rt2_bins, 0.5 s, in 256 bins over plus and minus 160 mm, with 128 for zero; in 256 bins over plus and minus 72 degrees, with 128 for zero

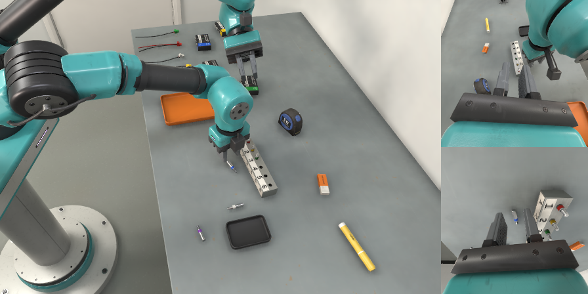R 759 55 46, 2 1 -100, 77 63 2, 33. L 789 194 208, 29 -86 -43, -95 -19 -25, 20. Camera 779 -514 759, -5 63 -77, 99 12 4

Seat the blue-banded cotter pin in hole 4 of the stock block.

0 125 128 111 128 128 129 202 128 128 128 128 128 128 202
